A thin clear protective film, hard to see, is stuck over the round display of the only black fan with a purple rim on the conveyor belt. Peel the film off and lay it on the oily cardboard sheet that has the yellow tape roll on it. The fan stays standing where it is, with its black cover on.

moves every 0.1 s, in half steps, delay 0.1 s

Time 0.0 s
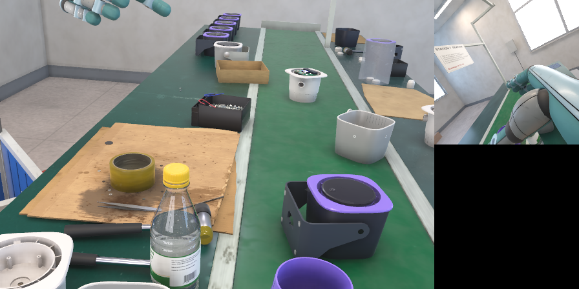C524 R473518413588534466474474407114t518487647i525624648m505625649r485625645l467623622e359476384

hold
Rm500498500
Ri497500500m500477498r500488501l500497501
Ri495500500m500448482r500451492l502474508
Ri494500499m502436454r502430465l507437495
Rm503455450r503442437l509429462
Ri498502499m502482465r503473449l506455446
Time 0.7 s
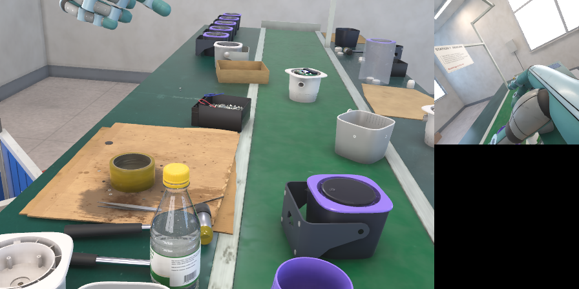C524 R473518413588534466474474407086t518487647i519621649m506561616r486561622l471573626e359476384

Rm501496486r501495475l501488458
Rm500499492l500500484
Ri499500500r500501495l500501493
R503500500500496497500t500503501i500496500l501501496
R507502500502488491500t500507501i500493500m500500499
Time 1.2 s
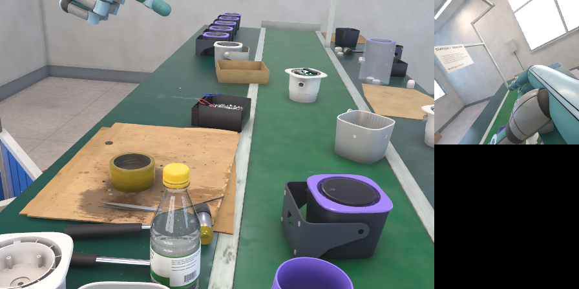C524 R473518413588534466474474407081t518487647i518620649m507552589r488547581l474546572e359476384

R513504500502480484500t500510501i500491500
R519508502502470477500t500511500i500490500
R524510501503464472500t500510500i500490500
R529512502506458472500t500510500i500489500
R534512501508456473500t500510500i500490500
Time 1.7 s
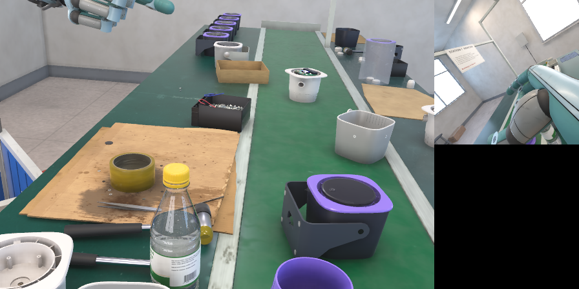C524 R477519414596522482487478403058t518503648i518604649m507552589r488548579l475546571e355478381

R539514502509454474500t500511500i500495500
R545516504510454477500t500509500i500495500
R549518504512452481500t500513499i501485498m500500498r500500498l500500499
R554522505514452488500t500499500i500499500m500500499r500500499l500501500
R558526506516450495500t500499500i500503500l500500501
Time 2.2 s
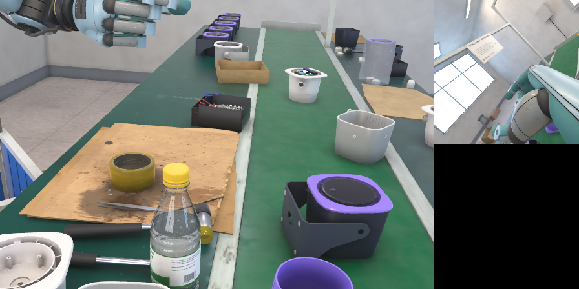C524 R486520416599506513514484402033t518519648i519588648m507552588r488548578l475546570e345481379

R562528507516452505500t499498500i499506501m500500501r500500501l500500501
R565530506518454513500t500501500
R568532506517456520500
R568536506516460529500
R568538506515464536500
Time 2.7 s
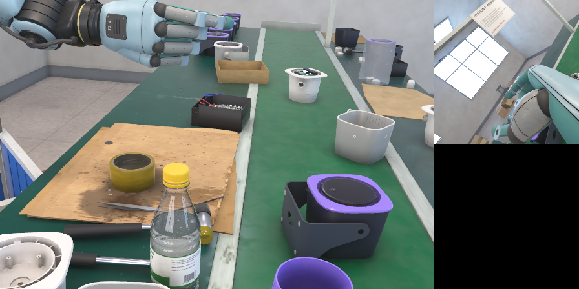C524 R499526419589506544545497411038t518517648i518594649m507552588r488548579l474546571e339483390

R565540506512468541500
R564540505509474544500
R561540506504478548500
R550534503503484542500
R536522502499490532500
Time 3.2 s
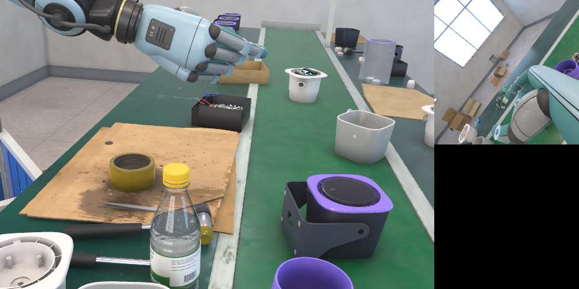C524 R511534422574525562559518422038t518517648i518594649m507552588r488548579l474546571e346482399

R522514501499494522500
R516508502498496513500
R513504502499498512500e530460503
R510504503498498509500e530460503
R513510502500498510500e530464503
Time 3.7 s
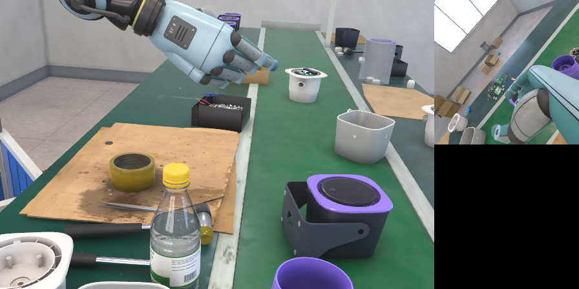C524 R515537422568535565559526424038t518517648i518594649m507552588r488548579l474547571e354475401

R512514507500498510500e529480502
R514510508500496510500
R512508507498498509500
R518512506495498516500
R530522507491500528500
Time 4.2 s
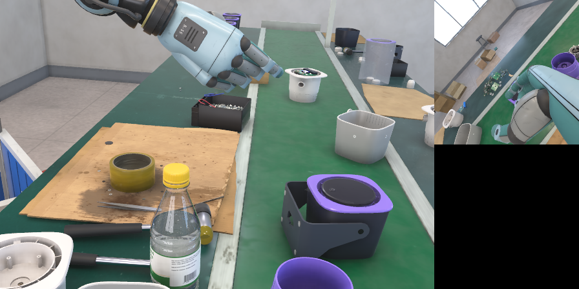C524 R517540423564540566559530425038t518517648i518594649m507552588r488548579l474547571e360471401

R543532510486502539500
R551540508479504544500
R554544508475508544500
R552544511472510541500
R549544512468512539500
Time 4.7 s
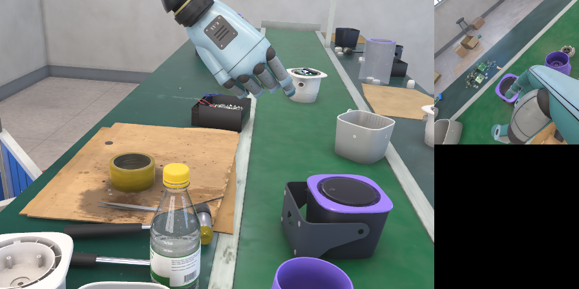C524 R525547425551562560549536421038t518517648i518594649m507552588r488548579l474547571e373470402

R546544515464516535500
R544546515462518531500
R542548517459518524500
R540548517457520520500
R537546518455520516500
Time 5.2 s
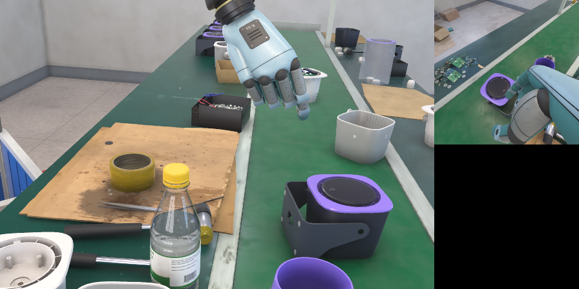C524 R533558427540584536533524409038t518517648i518594649m507552588r488548579l474547571e394471407

R536546519453520512500
R533548520454520508500
R530548520452518504500
R528550519452518501500
R525548516454516498500
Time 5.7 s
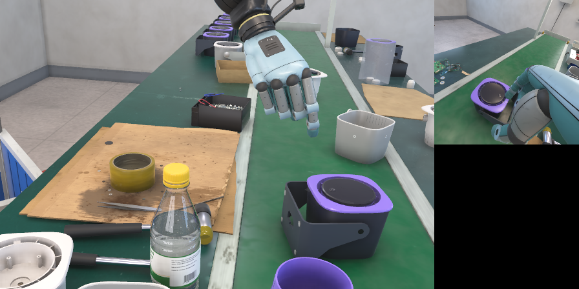C524 R540568429536593502519495402038t518517648i518594649m507552588r488548579l474547571e414476417

R522544514458514496500
R518536513464512495500
R513530510471508496500
R510520507478506496500
R505512504
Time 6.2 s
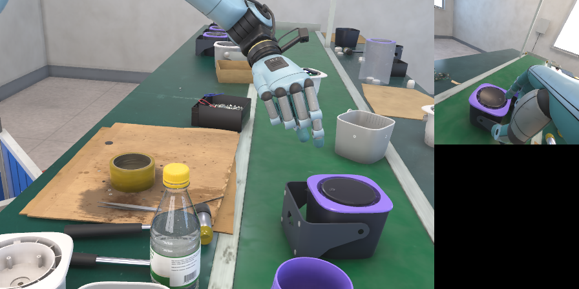C524 R544575430537590475510470405038t518517648i518594649m507552588r488548579l474547571e428484428

hold
hold
hold
R521514486498500499500
R540530473496500499500
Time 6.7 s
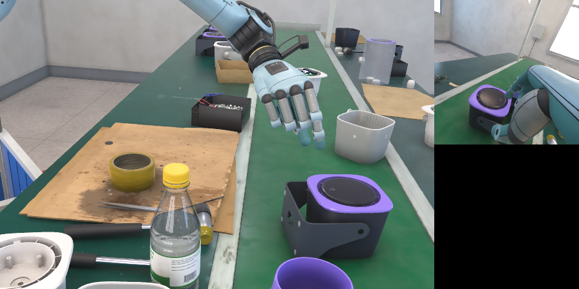C524 R544576430537588471509466406038t518517648i518594649m507552588r488548579l474546571e431486431

R559544462
R561546458494500501500
R550546460496500499500
R535544466
R521532468
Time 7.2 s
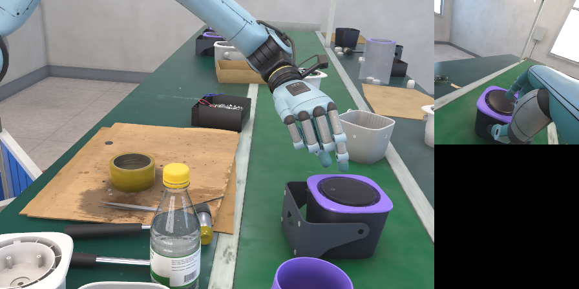C524 R555584423537587468509463408038t518517648i518594649m507552588r488548579l474547571e440492431

R510518473
R506502479
R502490487
R502482491
R502478494
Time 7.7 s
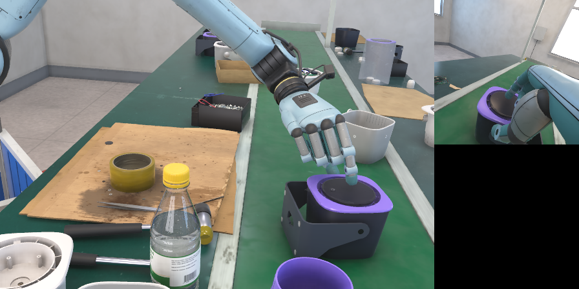C524 R557586418537587468509463408038t518517648i518594649m507552588r488548579l474547571e443493429

R502478494
R502480494
R502486494
hold
hold
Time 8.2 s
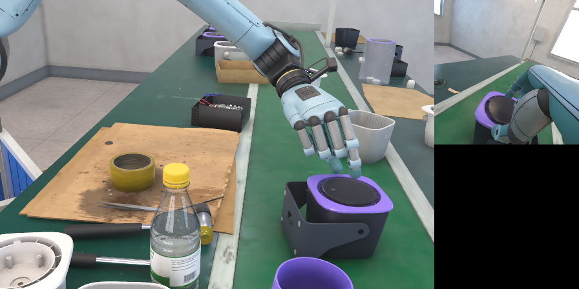C524 R557583417537587468509463408038t518517648i518594649m507552588r488548579l474547571e441492428

hold
R499498502t500502500i500498500
R499500502t500505500i500495500
R498500503i500495500
R499502504t500504500i500494500
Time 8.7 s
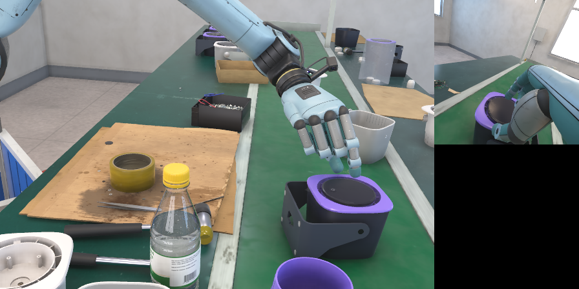C524 R557583417537587468509463408034t518520648i518591649m507552588r488548579l474547571e441492428

R499502504502500501500t500504500i500494500
Rt500504500i500494500
R499500504t500504500i500494500
Rt500499500i500494500
R499500504501500498500i500494500
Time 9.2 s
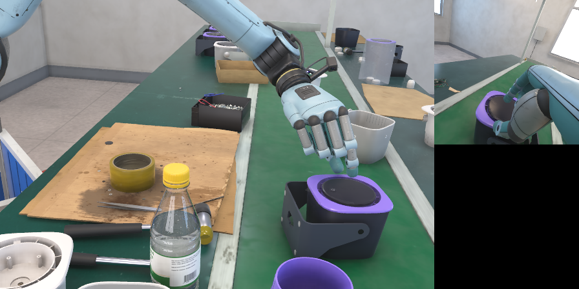C524 R557583418537587469509463407025t518525648i518583650m507552588r488548579l474547571e441492428

R499502504i500494500
R499502504503500500500i500494500
Ri500494500
R499502502i500493500
R498502503i501493500
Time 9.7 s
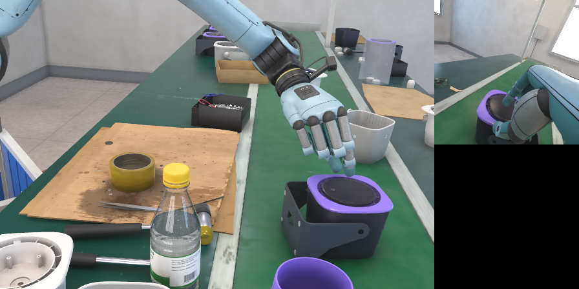C524 R557583419537588470509464407023t518522648i518574650m507552588r488548579l474547571e441492429

R499502504i501493500
Ri501493500
R500500503i501493500
R499500504502500501500t500510499i501492497r500500499l501500499
R499502504t502529494i504476489m500500497r500501497l501500497
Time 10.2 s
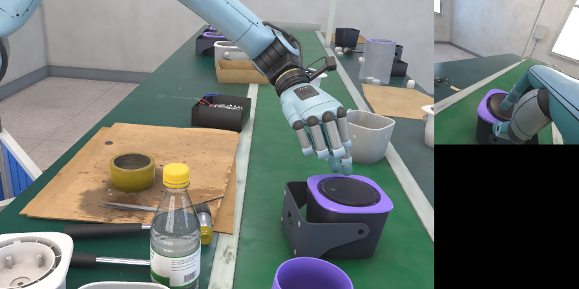C524 R557584420537588470509464407017t518523648i520564650m507552588r488548579l474547571e441492429

Rt500504500i499500500m501500500r500501500l501500500
R500502503t499498501i498508503m500500501r500500501l500500501
R499502504t501513496i503485493m500500499r500499500l500501500
R499502504501500498500t504538485i508462477m500500496r500500496l500500497
Rt507550474i512453463l501500497
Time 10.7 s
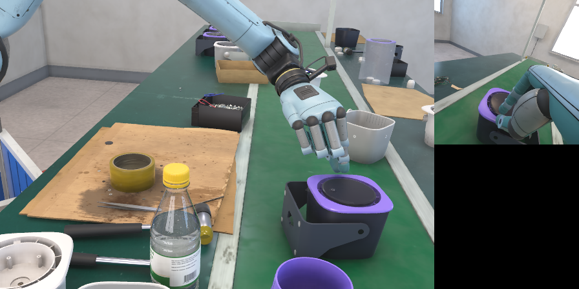C524 R557584420537588471509465407000t518537646i521552646m507552587r488548578l475547570e441492429

Rt507547475i511457464m500500496r500500496l501500497
Rt507548474m500500496r500500497l501501497
Ri511457464m500500496r500500497
Rt507546475m500500496r500501497l500500497
Rm500500496r500501497l500500497
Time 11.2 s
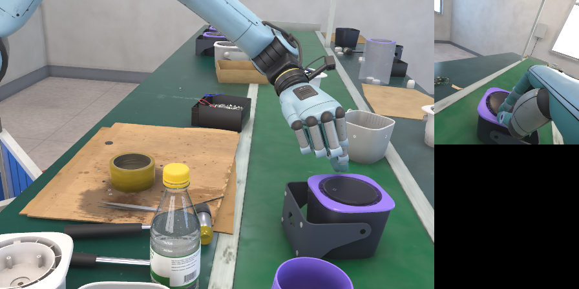C524 R557584421538588471508466406000t518541646i521552646m508552580r489548572l475548565e441492429

hold
Ri507469479m499495504r499501497l500501498
Ri506474483m499500510
Rm499502512
Rt507542476i506471482m500503513
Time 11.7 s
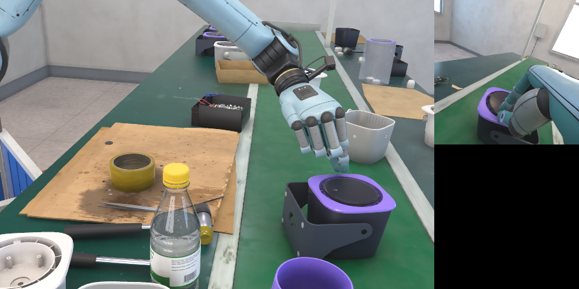C524 R557584421538588471508466406000t518544645i521555647m507550585r488549568l474549562e441492429

Rt507540477i507468480m500504513
Rm499506513
Rt507539478m499507513
Rm500508513
Rm500510512
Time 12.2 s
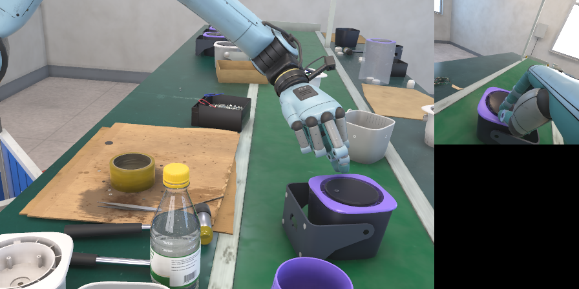C524 R557584421538588471508466406000t518545645i521556648m506558606r488549568l474549562e441492429

Rm500511512
Rm500513511
hold
hold
Ri507469481m500489502
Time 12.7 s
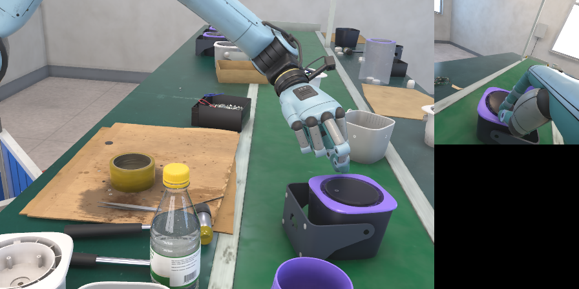C524 R557584421538588471508466406003t518545645i521556648m506575623r488549568l474549562e441492429

Rm499501506
Rm499511508
Rm499517509
Rm500511507
Rm500506506
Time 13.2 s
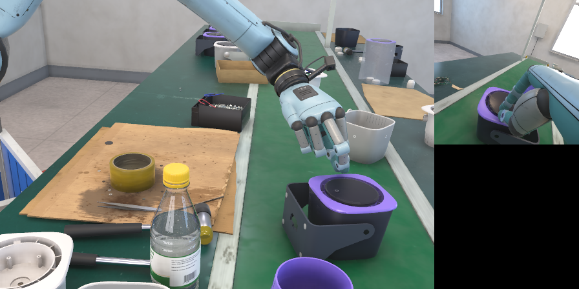C524 R557584421538588471508466407007t518545645i521556648m505584634r488549568l474549562e441492429

Rm500505506
Rm500505505
hold
hold
Rm500506505
hold
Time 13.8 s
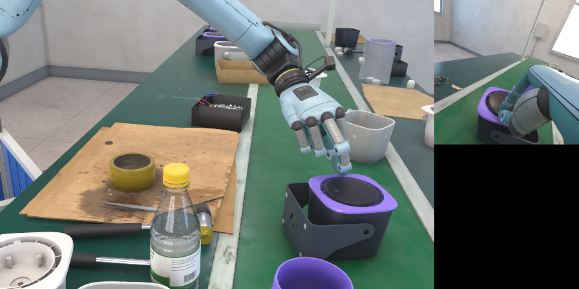C524 R557584421538588471508466406011t518545645i521556648m505592641r488549568l474549562e441492429

Rm500506504
Rm500506504
hold
hold
hold
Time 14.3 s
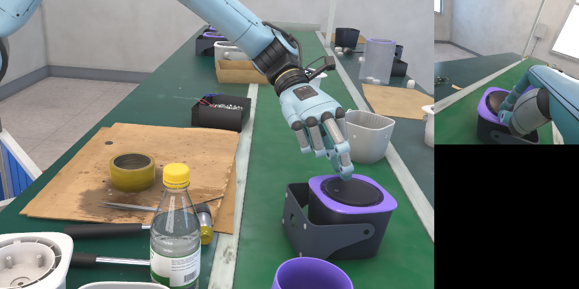C524 R557584421538588471508466406016t518545645i521556648m505602649r488549568l474549562e441492429

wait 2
R501498496512500504500
R502498491521500506500
R501496488530500507500
R503498490532500507500
R504498488534500508500
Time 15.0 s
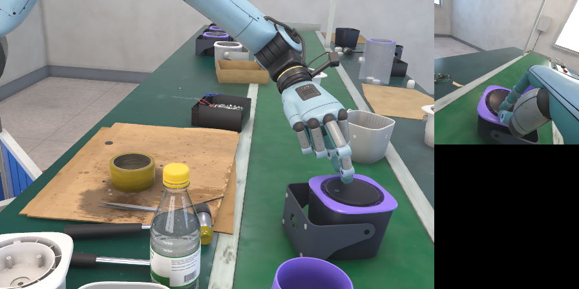C524 R557584420536591479509474404016t518545645i521556648m505603650r488549568l474549562e440491427

R501500488534498508500
R501500488534498508500
R501504488532498507500
R503508490528500506500
R502512491524500505500
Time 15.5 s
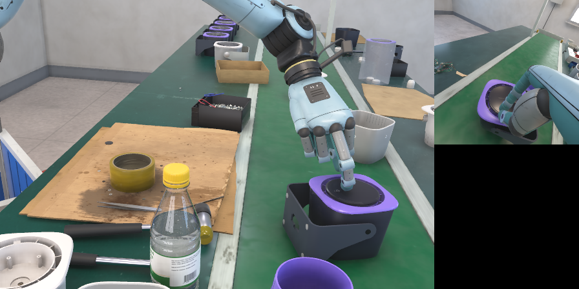C524 R557584419531595500510497401016t518545645i521556648m505602649r488549568l474549562e437487421

R502516494519500504500m499500501
R502518497m498500502
R501520498m496500504
Rm496499504
Rm495498504
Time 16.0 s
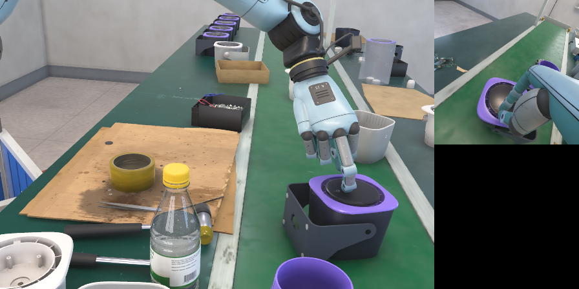C524 R557584418529595509510507401016t517545645i521556648m506602647r488549568l474549562e437487418

Rm495498504
hold
hold
R499526504503500500500
R498530506498500499500
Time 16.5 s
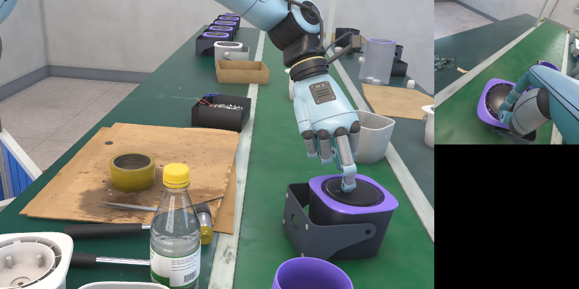C524 R558583418529595509510506401015t517545645i521556648m504600649r488549568l474549562e436487418

R498532506496502499500
R498536506496502499500
hold
R499534504502502501500
hold
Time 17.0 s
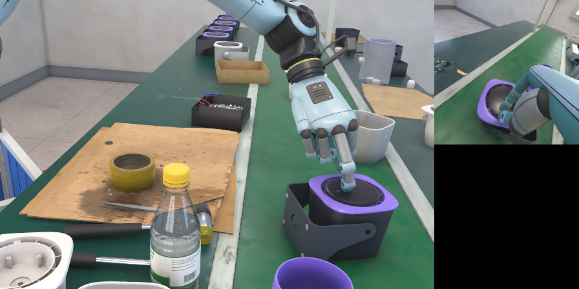C524 R558584418531595503511500401015t517545645i521557648m504601650r488549568l474549562e437487420

R499532502
hold
hold
R499534502504502501500
R498536503502502501500
R498538503500502500500
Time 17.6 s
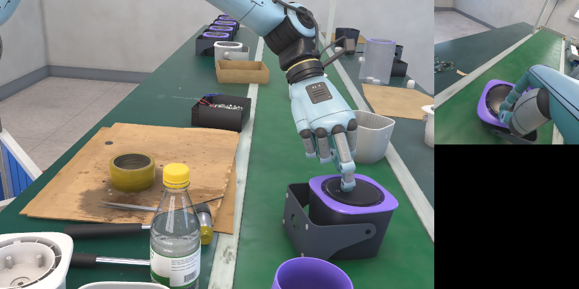C524 R557584418531595501511498401015t517545645i521557648m504601650r488549568l474549562e437487420

R498540503502502501500
hold
R499538502
hold
hold
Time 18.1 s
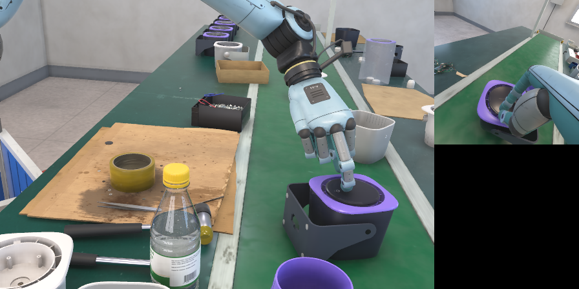C524 R557584419532595498510494401015t517546645i521557648m504601650r488549568l474549562e438488421

R499526502503502502500
R499514502502502501500
R498506503499502502500
R498498503498502499500
R499496502
R499494502501500498500m504502497
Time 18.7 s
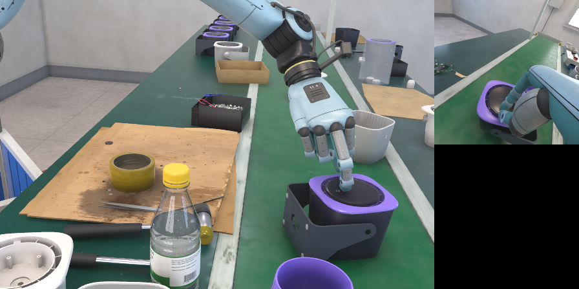C524 R557584419531595495510491401015t517546645i521557648m502601651r488549568l474549562e438488422

Rm507507495
Rm510510495
Rm502502499
R500498500m497496502
Rm495494502
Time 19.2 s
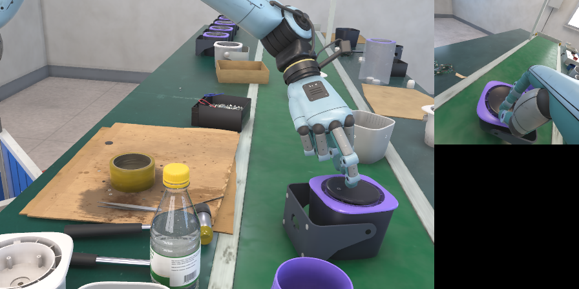C524 R557584419532595495510492401019t517546645i520557648m510608647r488549568l474549562e437488422

hold
R500498500
R500494500
R500490500
R500490500
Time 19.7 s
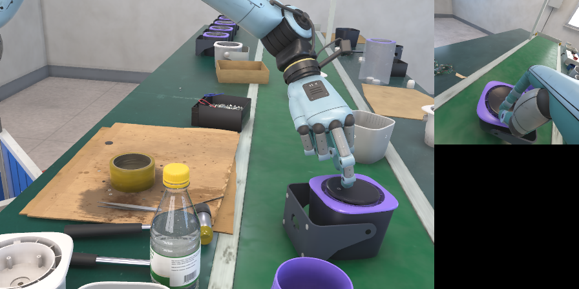C524 R557583419532595496510492401016t517546645i520557648m505602649r488549568l474549562e437488422

hold
R501500498503500502500
R501506498506500502500
R501512498509500502500
R500514497509500502500
